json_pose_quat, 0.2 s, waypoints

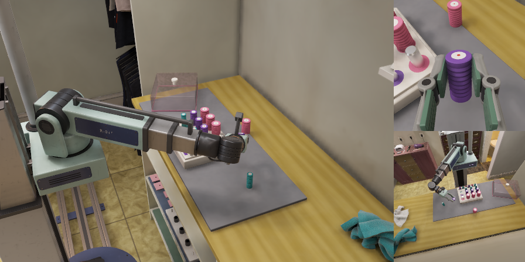R 628 -177 1000, 54 73 -43, 80 -60 0, 27. Base. Camera 67 -1230 1854, 29 77 -57, 93 -37 -3
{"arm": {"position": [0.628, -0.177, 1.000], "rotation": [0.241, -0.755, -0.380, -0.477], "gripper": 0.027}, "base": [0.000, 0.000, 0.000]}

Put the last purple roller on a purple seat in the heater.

{"arm": {"position": [0.583, -0.121, 1.018], "rotation": [0.350, -0.643, -0.423, -0.534], "gripper": 0.019}}
